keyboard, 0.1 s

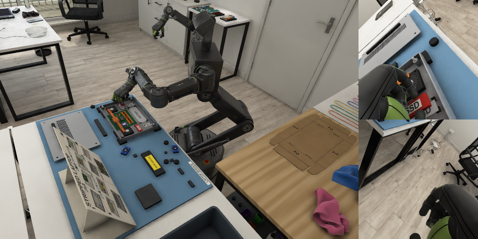R -110 748 1893, 0 100 0, -72 0 -70, 17, tips 17 24 107, 17 70 108, 7 43 74, -10 40 66, -21 39 59. L -300 913 1233, -5 100 -4, 83 7 56, 9, tips 17 -30 107, 18 -63 108, 6 -45 63, -10 -42 56, -22 -42 51. Base. Camera 954, 5 64 77, 100 -7 0

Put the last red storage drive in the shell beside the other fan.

L> f1 x9
